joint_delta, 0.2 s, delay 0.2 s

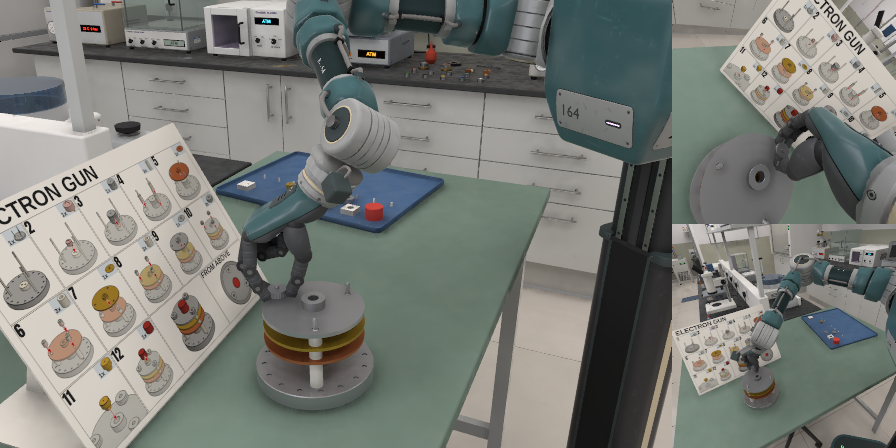R joints 100 22 -116 103 60 -82 119, 562 -34 117, 0 1 -100, 85 -52 0, 17, tips 12 30 124, 24 60 125, 6 62 125, -10 41 60, -21 40 55. Torso joints 750. Base. Camera 805 634 523, -40 -82 -41, -90 44 -1

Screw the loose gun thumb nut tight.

R492491508486519474533484t506523492i498489496m500488495r500501498l500501499 B500500500
